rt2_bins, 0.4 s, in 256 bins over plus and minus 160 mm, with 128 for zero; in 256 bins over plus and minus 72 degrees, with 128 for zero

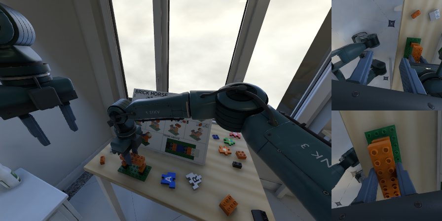R 410 149 78, 1 0 -100, 95 -30 1, 31. L 318 269 274, 0 0 -100, 90 -43 0, 46. Base. Camera 120 4 447, 88 4 -48, 4 -100 0

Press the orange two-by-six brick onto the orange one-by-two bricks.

0 128 127 121 128 128 129 255 128 128 128 128 128 128 147 128 128 128
